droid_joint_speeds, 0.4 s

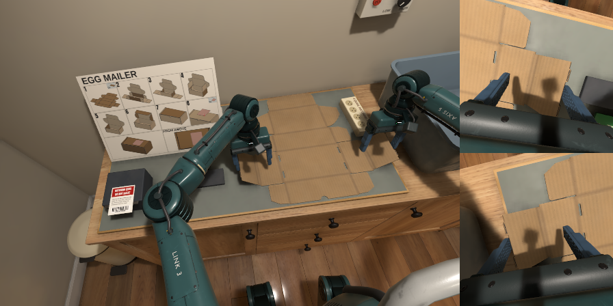R joints 86 38 -87 63 -83 101 -155, 533 -280 64, -26 6 -96, -1 100 7, 90. L joints 84 21 -82 64 96 -100 45, 525 119 65, -26 -8 -96, -2 100 -7, 90. Torso joints 291. Base. Camera 163 174 718, 53 2 -85, -10 -99 -8

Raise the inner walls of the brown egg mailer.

[0.04, -0.09, 0.03, 0.06, 0.03, 0.04, 0.16, 0.18, 0.04, -0.16, 0.04, -0.09, 0.01, -0.04, 0.08, 0.18, 0.000, 0.000, 0.000, 0.000]
